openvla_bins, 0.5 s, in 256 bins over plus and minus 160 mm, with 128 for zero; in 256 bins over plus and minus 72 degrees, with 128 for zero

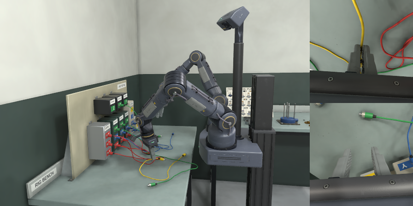R 32 94 1934, -15 95 28, -59 14 -80, 34. L -9 291 1394, 22 94 25, -39 -15 91, 3. Base. Camera 574, -2 -99 -16

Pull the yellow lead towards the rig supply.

128 128 128 128 128 128 79 97 160 107 128 148 131 11 128 128 128
